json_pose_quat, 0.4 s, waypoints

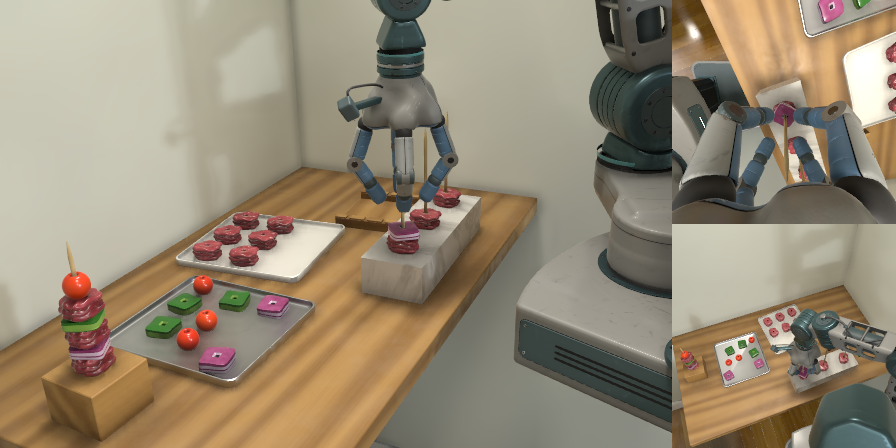R 366 138 148, 0 0 -100, 71 -70 0, 43, tips 0 -31 158, 31 0 157, 0 31 158, -31 0 157. Base. Camera -252 828 507, 68 -62 -40, -69 -72 -5
{"arm": {"position": [0.366, 0.138, 0.148], "rotation": [0.000, -0.923, -0.386, -0.001], "gripper": 0.043, "thumb": [0.000, -0.031, 0.158], "index": [0.031, 0.000, 0.157], "middle": [0.000, 0.031, 0.158], "ring": [-0.031, 0.000, 0.157]}, "base": [0.000, 0.000, 0.000]}

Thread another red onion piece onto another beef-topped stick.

{"arm": {"position": [0.373, 0.155, 0.234], "rotation": [0.001, -0.923, -0.386, -0.001], "gripper": 0.052, "thumb": [0.000, -0.036, 0.157], "index": [0.035, 0.000, 0.157], "middle": [0.000, 0.036, 0.158], "ring": [-0.036, 0.000, 0.157]}}
